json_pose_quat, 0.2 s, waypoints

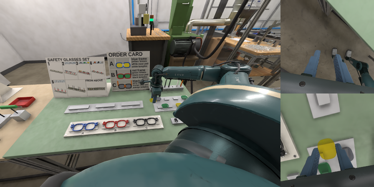R 385 -412 65, 1 2 -100, 82 -57 0, 37. L 461 324 131, 0 0 -100, -9 -100 0, 32. Base. Head -40 42. Camera 94 -53 525, 57 -47 -67, -64 -77 0
{"right": {"position": [0.385, -0.412, 0.065], "rotation": [0.003, -0.886, -0.464, -0.010], "gripper": 0.037}, "left": {"position": [0.461, 0.324, 0.131], "rotation": [0.002, 0.999, -0.044, 0.002], "gripper": 0.032}, "base": [0.000, 0.000, 0.000], "head": [-0.691, 0.734]}

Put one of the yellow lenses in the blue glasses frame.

{"right": {"position": [0.401, -0.360, 0.065], "rotation": [0.001, -0.885, -0.465, -0.012], "gripper": 0.031}, "left": {"position": [0.461, 0.325, 0.132], "rotation": [0.001, 0.999, -0.043, 0.001]}}
